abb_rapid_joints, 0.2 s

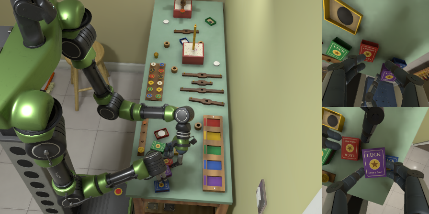R joints -17 -6 114 42 -101 89, 413 -37 829, 18 9 -98, 43 -90 0, 43, tips 0 -30 145, 12 30 146, -12 30 146. L joints -12 9 96 43 -92 141, 461 35 830, -34 -15 -93, 42 -91 -1, 43, tips 0 30 146, 12 -30 147, -12 -30 147. Torso joints 610. Base. Camera 478 -828 2259, -5 63 -77, 100 7 0
T_ROB_R: MoveAbsJ [-17.2,-5.6,114.2,42.2,-100.6,88.9], vmax, fine, tool0;
T_ROB_R: g_MoveTo 43.1;
T_ROB_R: Set_thumb [0.0,-30.5,145.2];
T_ROB_R: Set_index [11.5,29.7,146.4];
T_ROB_R: Set_middle [-11.5,29.7,146.0];
T_ROB_L: MoveAbsJ [-11.6,8.9,96.0,43.2,-92.4,141.1], vmax, fine, tool0;
T_ROB_L: g_MoveTo 43.4;
T_ROB_L: Set_thumb [0.0,30.5,146.0];
T_ROB_L: Set_index [11.5,-30.0,146.9];
T_ROB_L: Set_middle [-11.5,-30.1,146.9];
Set_torso [609.6];
Set_base [0.0,0.0,0.0];

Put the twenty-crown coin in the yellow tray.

T_ROB_R: MoveAbsJ [-9.4,-2.0,111.1,43.0,-106.1,83.6], vmax, fine, tool0;
T_ROB_R: g_MoveTo 28.5;
T_ROB_R: Set_thumb [0.0,-21.4,142.7];
T_ROB_R: Set_index [11.5,21.2,144.6];
T_ROB_R: Set_middle [-11.5,22.2,144.5];
T_ROB_L: MoveAbsJ [-11.0,2.2,106.5,43.2,-95.6,134.9], vmax, fine, tool0;
T_ROB_L: g_MoveTo 39.4;
T_ROB_L: Set_thumb [0.0,29.5,146.0];
T_ROB_L: Set_index [11.5,-28.0,146.9];
T_ROB_L: Set_middle [-11.5,-28.1,146.9];
Set_base [0.0,-0.1,0.0];
